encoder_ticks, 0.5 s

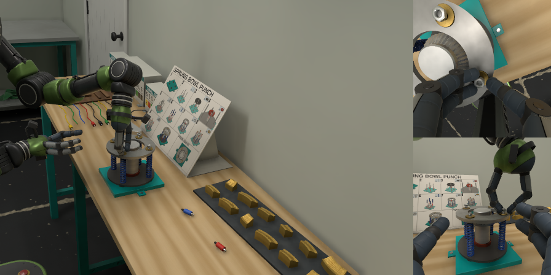R joints -63 -53 126 -116 -43 -160, 331 -176 159, 95 -26 17, -28 -96 9, 86, tips 0 -52 146, 12 51 146, -12 51 147. L joints -49 40 76 33 -104 118, 445 -269 148, 6 9 -99, -54 -83 -11, 9, tips 0 14 145, 12 -12 146, -12 -13 146. Torso joints 638. Base. Camera 54 -1386 783, 47 76 -44, 87 -49 9
1329,1448,3479,732,1554,223,86,0,-52,146,12,51,146,-12,51,147,1488,2507,2917,2426,870,3389,9,0,14,145,12,-12,146,-12,-13,146,638,0,0,2048

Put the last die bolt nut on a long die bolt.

1329,1448,3479,732,1554,222,86,0,-52,146,12,51,146,-12,51,146,1506,2519,2966,2427,826,3438,15,0,17,145,12,-15,146,-12,-15,146,638,0,0,2048
